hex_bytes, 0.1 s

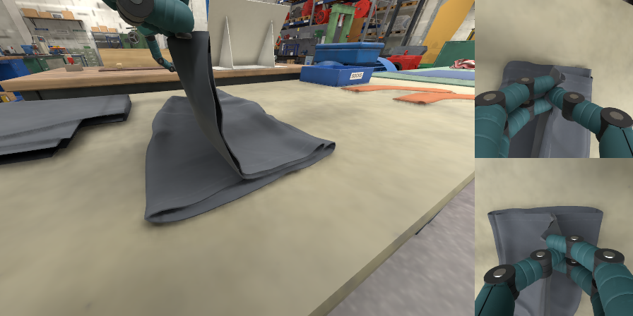R -39 -20 132, 25 96 14, -83 29 -47, 0, tips 0 3 141, 12 1 144, -12 1 144. L -166 29 547, 21 86 47, 79 -43 44, 0, tips 0 4 141, 12 -8 144, -12 -8 144. Base. Head 2 32. Camera 131, 0 53 85, 100 0 0

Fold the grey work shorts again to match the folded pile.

7FC86A86B84A803800FFF8008008008008008008008008007F87B58317CF7E17EEFFF800800800800800800800800800800800800800800
